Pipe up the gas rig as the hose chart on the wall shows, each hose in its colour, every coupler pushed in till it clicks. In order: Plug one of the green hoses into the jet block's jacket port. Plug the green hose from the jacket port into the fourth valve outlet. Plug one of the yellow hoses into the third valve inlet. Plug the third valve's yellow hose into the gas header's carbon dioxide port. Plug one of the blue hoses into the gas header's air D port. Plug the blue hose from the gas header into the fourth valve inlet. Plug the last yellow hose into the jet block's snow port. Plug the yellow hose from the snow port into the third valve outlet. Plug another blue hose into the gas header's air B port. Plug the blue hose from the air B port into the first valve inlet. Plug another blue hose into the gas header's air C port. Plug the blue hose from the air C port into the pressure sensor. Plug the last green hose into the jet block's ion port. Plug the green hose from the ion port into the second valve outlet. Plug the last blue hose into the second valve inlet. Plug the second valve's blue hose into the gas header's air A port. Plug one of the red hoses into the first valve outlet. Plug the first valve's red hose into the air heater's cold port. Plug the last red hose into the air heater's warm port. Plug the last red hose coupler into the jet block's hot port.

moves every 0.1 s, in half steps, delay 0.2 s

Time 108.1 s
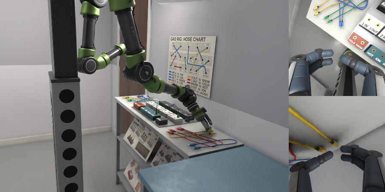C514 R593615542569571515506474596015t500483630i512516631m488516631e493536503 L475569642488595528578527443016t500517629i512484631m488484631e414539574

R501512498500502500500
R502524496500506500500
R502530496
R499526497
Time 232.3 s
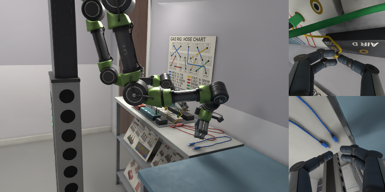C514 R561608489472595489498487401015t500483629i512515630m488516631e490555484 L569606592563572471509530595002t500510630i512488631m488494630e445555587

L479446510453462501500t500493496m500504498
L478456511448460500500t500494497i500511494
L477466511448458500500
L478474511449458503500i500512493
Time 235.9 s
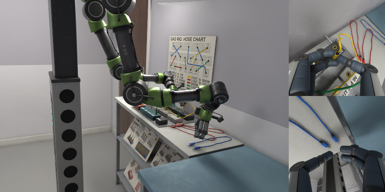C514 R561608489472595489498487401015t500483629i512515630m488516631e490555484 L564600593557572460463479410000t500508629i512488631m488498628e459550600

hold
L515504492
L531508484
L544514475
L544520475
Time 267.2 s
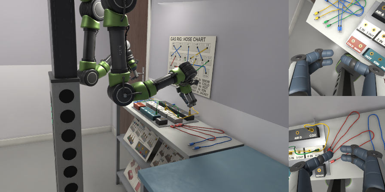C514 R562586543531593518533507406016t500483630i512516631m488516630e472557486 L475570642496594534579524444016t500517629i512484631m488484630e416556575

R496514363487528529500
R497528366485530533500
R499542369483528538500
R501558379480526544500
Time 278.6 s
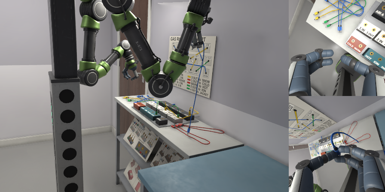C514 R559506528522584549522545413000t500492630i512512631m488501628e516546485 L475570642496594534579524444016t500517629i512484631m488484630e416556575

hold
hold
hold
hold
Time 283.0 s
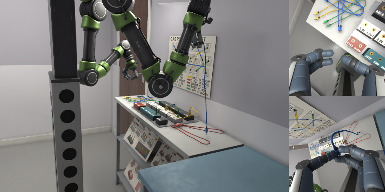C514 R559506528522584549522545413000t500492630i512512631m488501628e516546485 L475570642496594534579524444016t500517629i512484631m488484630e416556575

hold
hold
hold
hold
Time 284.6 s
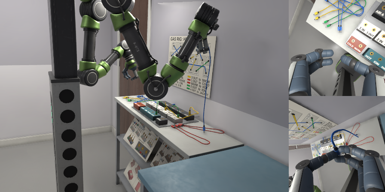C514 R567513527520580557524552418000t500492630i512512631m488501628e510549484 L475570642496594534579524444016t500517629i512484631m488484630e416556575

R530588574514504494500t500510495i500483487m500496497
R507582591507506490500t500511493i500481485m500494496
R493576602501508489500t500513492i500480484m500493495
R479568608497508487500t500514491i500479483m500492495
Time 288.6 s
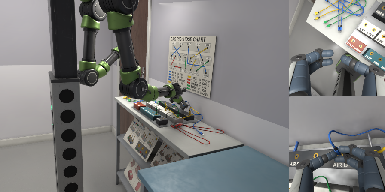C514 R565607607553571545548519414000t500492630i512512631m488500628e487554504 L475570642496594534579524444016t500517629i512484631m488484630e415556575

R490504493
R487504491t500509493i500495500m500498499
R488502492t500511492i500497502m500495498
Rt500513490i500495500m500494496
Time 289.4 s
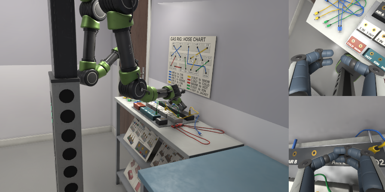C514 R564609606553571545548519414000t500497627i512501627m488500627e486555503 L475570642496594534579524444016t500517629i512484631m488484630e415556575

Rt500507495i500498500m500497499
Rt500504497i500500501m500499500
Rt500500499i500503502m500502501
Rt500498500i500504503m500503502
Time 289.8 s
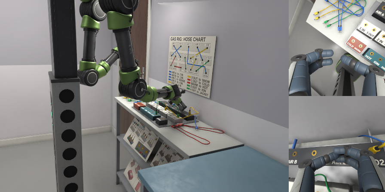C514 R564609606553571545548519414000t500497628i512501627m488501628e486555503 L475570642496594534579524444016t500517629i512484631m488484630e416556575

Rt500498500m500503502
hold
Rt500500499
hold
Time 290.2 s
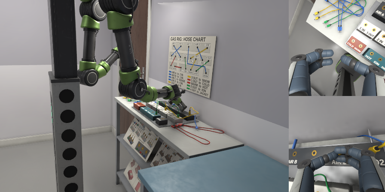C514 R564609606553571545548519414000t500494629i512504629m488503629e486555503 L475570642496594534579524444016t500517629i512484631m488484630e415556575

hold
Rt500502499i500499500m500499500
Rt500509494i500493496m500494496
Rt500514489i500489493m500489493
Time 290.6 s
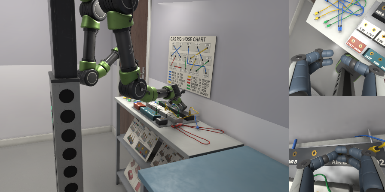C514 R564609606553571545548519414000t500494628i512505630m488504630e486555503 L475570642496594534579524444016t500517629i512484631m488484630e416556575

Rt500509494i500493496m500493496
Rt500503498i500497499m500497499
Rt500498501i500501501m500501501
Rt500497502i500503502m500503502
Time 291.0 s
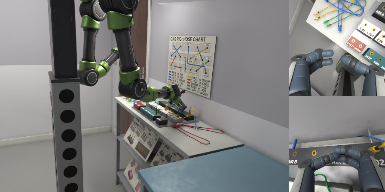C514 R564609606553571545548519414000t500498625i512502628m488502628e486555503 L475570642496594534579524444016t500517629i512484631m488484630e416556575

Ri500502501m500502501
hold
hold
hold
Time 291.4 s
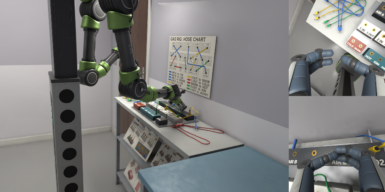C514 R564609606553571545548519414000t500495627i512505630m488504630e486555503 L475570642496594534579524444016t500517629i512484631m488484630e415556575

hold
hold
hold
Ri500499500
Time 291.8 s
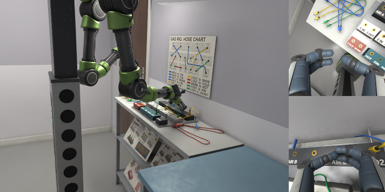C514 R564609606553571545548519414000t500495628i512505630m488504630e486555503 L475570642496594534579524444016t500517629i512484631m488484630e415556575

hold
Rm500499500
Rt500500501
hold
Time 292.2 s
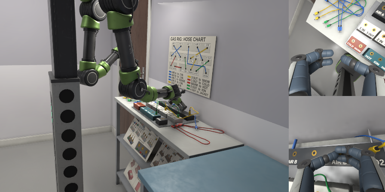C514 R564609606553571545548519414000t500495628i512504630m488504630e486555503 L475570642496594534579524444016t500517629i512484631m488484630e415556575

Rt500501500
hold
hold
hold
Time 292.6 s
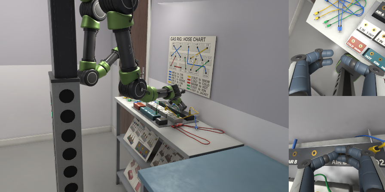C514 R564609606553571545548519414000t500495628i512504630m488504630e486555503 L475570642496594534579524444016t500517629i512484631m488484630e415556575

hold
hold
hold
hold
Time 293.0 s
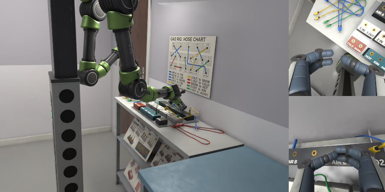C514 R564609606553571545548519414000t500495628i512504630m488504630e486555503 L475570642496594534579524444016t500517629i512484631m488484630e415556575

hold
Rt500501500
hold
hold
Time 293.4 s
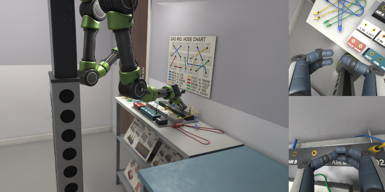C514 R564609606553571545548519414000t500495628i512504630m488504630e486555503 L475570642496594534579524444016t500517629i512484631m488484630e415556575

hold
hold
hold
hold
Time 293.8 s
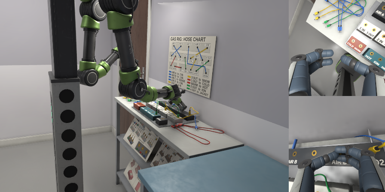C514 R564609606553571545548519414000t500496628i512504630m488504630e486555503 L475570642496594534579524444016t500517629i512484631m488484630e415556575

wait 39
R498496499t500499501i500501500m500501500
R497490496t500494501i500506500m500506500
R492482494t500488501i500511500m500511500
R487472486t500487501i500512500m500512500
R482450482498498495500
R481428475497494485500m500505500
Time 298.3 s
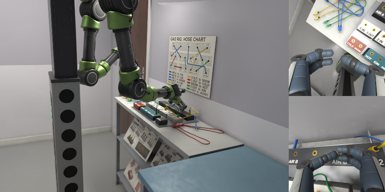C514 R563608606553572545548519414005t500488629i512511630m488510630e485555502 L475570642496594534579524444016t500517629i512484631m488484630e415556575

R484410469491490469500t500498500
R490404463486486452500
R497410462482482444500
R501420462480480438500
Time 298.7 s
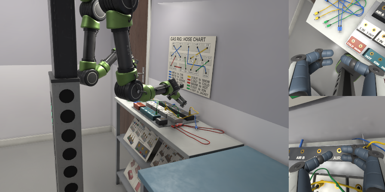C514 R561598602557568545551514415018t500482630i512517631m488517630e481556497 L475570642496594534579524444016t500517629i512484631m488484630e416556575

R505434464480480438500
R507444465478480437500
R508454466477478439500
R507462465475478438500
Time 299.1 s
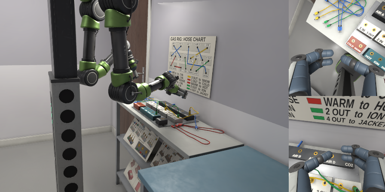C514 R561584597572552546560486421019t500481630i512518631m488517630e476557491 L475570642496594534579524444016t500517629i512484631m488484630e416556575

R509468464475478440500
R509474464475478440500
R509478464472478441500
R509484464472476441500
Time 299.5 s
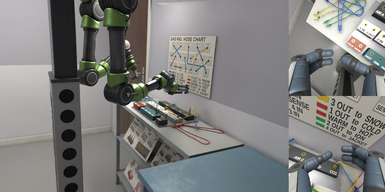C514 R563576591581529551558451435019t500481630i512518631m488517630e471557486 L475570642496594534579524444016t500517629i512484631m488484630e416556575

R509486464469476442500
R511488465468476443500
R511490465466476444500
R511492465465476446500
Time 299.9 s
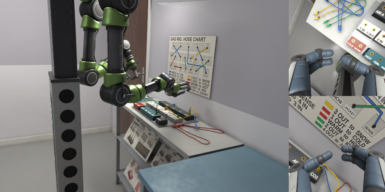C514 R565574585580511559545425452019t500481630i512518631m488517630e467557482 L475570642496594534579524444016t500517629i512484631m488484630e416556575

R510496463464474448500
R512496463463474450500
R512498463460472450500
R512500463459472452500
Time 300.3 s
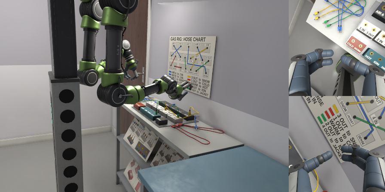C514 R567572580574501568527408472019t500481630i512518631m488517630e465557481 L475570642496594534579524444016t500517629i512484631m488484630e416556575

R512502463457472453500
R512504463457470453500
R512508463455470457500
R512510463455470457500
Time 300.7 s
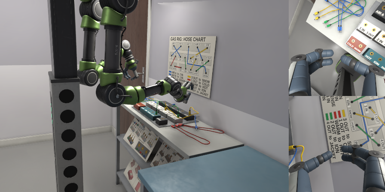C514 R569572575561499579503400496019t500481630i512518631m488517630e464557481 L475570642496594534579524444016t500517629i512484631m488484630e416556575

R512514463453470460500
R514518464452470462500
R514522464451468464500
R513528466450468466500
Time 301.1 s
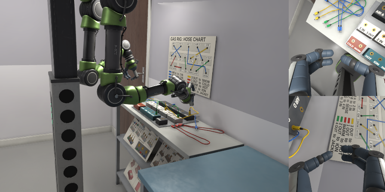C514 R571574569547507588477405520019t500481630i512518631m488517630e465557482 L475570642496594534579524444016t500517629i512484631m488484630e416556575

R511538465449466467500
R511546465448466469500
R513556466448466469500
R513566466447466471500
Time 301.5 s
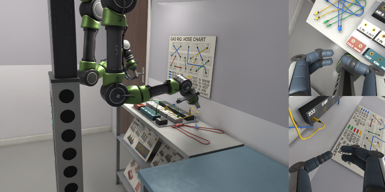C514 R573579564533524591454420538019t500481630i512518631m488517630e468557484 L475570642496594534579524444016t500517629i512484631m488484630e416556575

R513580466447466473500
R513590466446466475500
R510606467445466476500
R511612470448468478500
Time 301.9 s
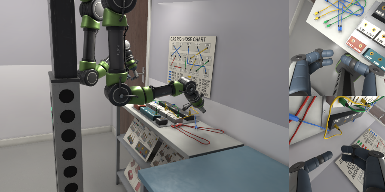C514 R575592558520549585431445548019t500481630i512518631m488517630e472557486 L475570642496594534579524444016t500517629i512484631m488484630e416556575

R507604477461474484500
R504586484474482489500
R500554491
R499526497
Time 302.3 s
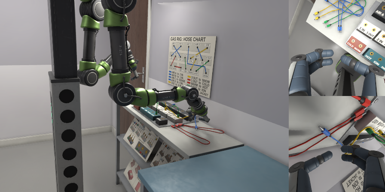C514 R577608553513567573419465547019t500481630i512518631m488517630e475557488 L475570642496594534579524444016t500517629i512484631m488484630e416556575

R498508499498500499500
hold
hold
hold
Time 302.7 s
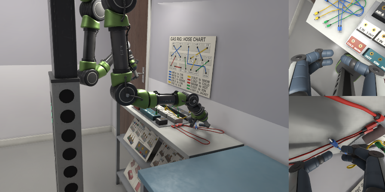C514 R577615552512571570416470545019t500481630i512518631m488517630e477557488 L475570642496594534579524444016t500517629i512484631m488484630e416556575

R498510499
R496520500500502500500
R496526500
R497522501
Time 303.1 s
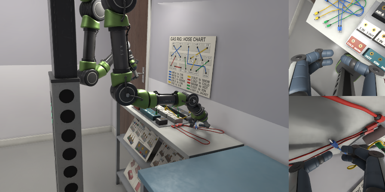C514 R577616552512571570416470545019t500481630i512518631m488517630e477557488 L475570642496594534579524444016t500517629i512484631m488484630e416556575

R498514499
R498508499
hold
hold
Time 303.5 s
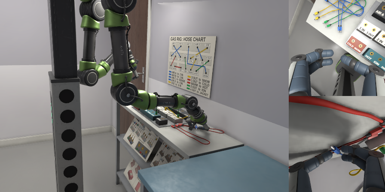C514 R577620552512571570416470546019t500482630i512518631m488517630e477557489 L475570642496594534579524444016t500517629i512484631m488484630e416556575

hold
Rt500505500i500495500m500495500
hold
R498502499i500495500m500495500
Rt500505500i500495500m500495500
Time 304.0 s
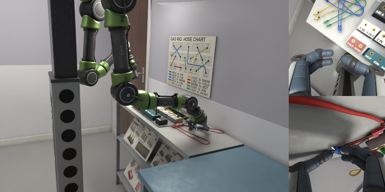C514 R577620552513571570416470546015t500484629i512516631m488516631e477557489 L475570642496594534579524444016t500517629i512484631m488484630e416556575

Rt500504500i500495500m500495500
Rt500502500i500499500m500495500
Rt500499500i500500499m500495500
Rm500495500
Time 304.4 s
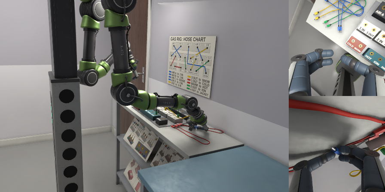C514 R577620552513571570416470546005t500488630i512512631m488510631e477557489 L475570642496594534579524444016t500517629i512484631m488484630e416556575

Rm500495500
Rt500501500m500500499
Rt500504498i500497499m500500499
Rt500506497i500496498m500499498
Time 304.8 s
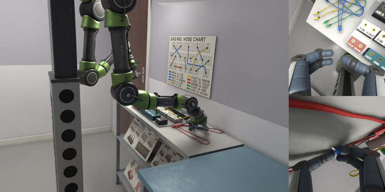C514 R577620552513571570416470546004t500487630i512512631m488504631e477557489 L475570642496594534579524444016t500517629i512484631m488484630e416556575

Rm500497499
Rt500503498m500498499
Rt500502499i500495498m500499500
hold
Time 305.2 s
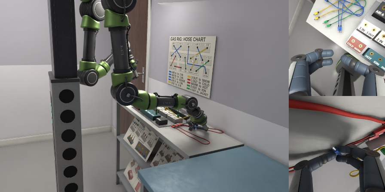C514 R577620552513571570416470546001t500490628i512512631m488503629e477557489 L475570642496594534579524444016t500517629i512484631m488484630e416556575

R498500499t500501500i500496498m500501501
hold
hold
hold
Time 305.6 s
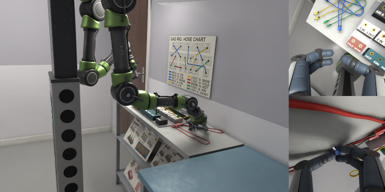C514 R577620552513571570416470546001t500490629i512512631m488503629e477557489 L475570642496594534579524444016t500517629i512484631m488484630e416556575

Ri500495498m500499500
Rt500502499i500495497
Rm500499499
Rt500503499i500494497
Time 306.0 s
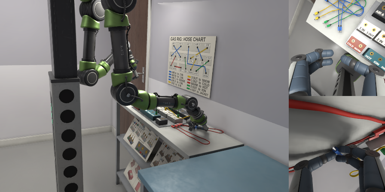C514 R577620552513571570416470546001t500490629i512512631m488503629e477557489 L475570642496594534579524444016t500517629i512484631m488484630e416556575

R499496497t500502499
R498490495t500501500i500496498m500502501
R497484489
R495478484
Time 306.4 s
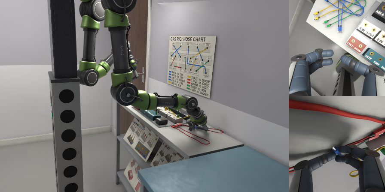C514 R577620552512571569416470546000t500490629i512512631m488502628e477557489 L475570642496594534579524444016t500517629i512484631m488484630e416556575

R495480484t500501500
R495484488
hold
hold
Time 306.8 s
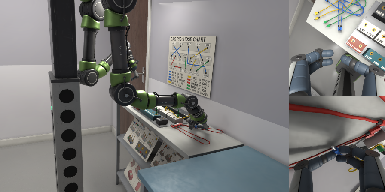C514 R576617550513571570416470546002t500489630i512512631m488504629e475557488 L475570642496594534579524444016t500517629i512484631m488484630e416556575

R499498497
hold
hold
hold
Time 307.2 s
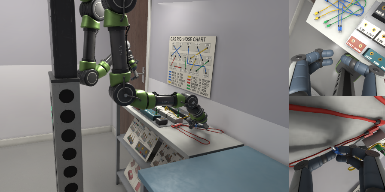C514 R576617550513571570416470546002t500489630i512512631m488504629e475557488 L475570642496594534579524444016t500517629i512484631m488484630e416556575

R500484491496498500500t500502499m500499500
R501466480490498502500t500504497i500494496m500498499
R501444467483496503500t500505497i500493496
R503430459480496503500m500498499
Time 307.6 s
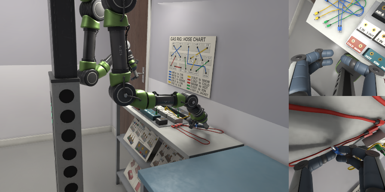C514 R576616549512572569416470546002t500489630i512512631m488504629e475557487 L475570642496594534579524444016t500517629i512484631m488484630e416556575

R502422456478494504500m500498499
R503418454478494504500t500504498i500492496
R505416455479494505500t500505497i500491495m500498499
R505416455479494505500t500507496i500490494m500497498
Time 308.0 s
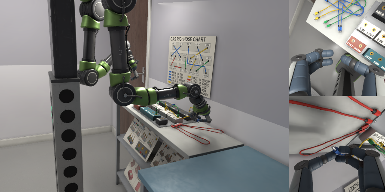C514 R577605543509579561416474547000t500490628i512512631m488502628e475557487 L475570642496594534579524444016t500517629i512484631m488484630e416556575

R505416455480494503500t500508496i500489494m500496498
R505416455480494503500t500508496i500488493m500496498
R507416456481494502500t500509495i500487492m500496497
R506416458483494503500t500505498i500489493m500499499
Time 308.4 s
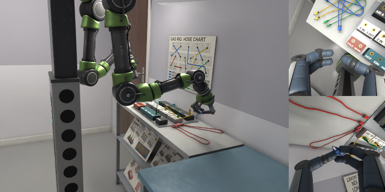C514 R578592535506586551415477547000t500492628i512512631m488500628e478557488 L475570642496594534579524444016t500517629i512484631m488484630e416556575

R506416458483494503500t500501501i500491495m500501501
R506414458483494503500
R506414458483496503500t500501500
R506414458483496503500
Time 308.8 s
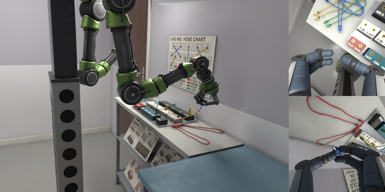C514 R579576527503591542413482546000t500491629i512512631m488501628e486556490 L475570642496594534579524444016t500517629i512484631m488484630e416556575

R507414461485496503500
R507418461486494502500
R506428467487496503500
R505444473490496502500
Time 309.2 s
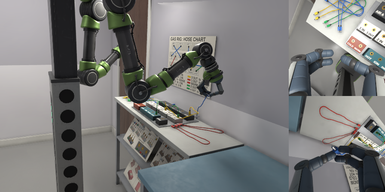C514 R580564521501594535413484546000t500490630i512512631m488501629e492555491 L475570642496594534579524444016t500517629i512484631m488484630e416556575

R501464485
hold
hold
hold
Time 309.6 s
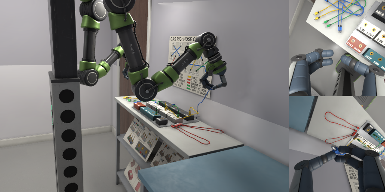C514 R581556517500596530412486545000t500490630i512512631m488501629e499553493 L475570642496594534579524444016t500517629i512484631m488484630e415556575

R498498499
hold
hold
hold
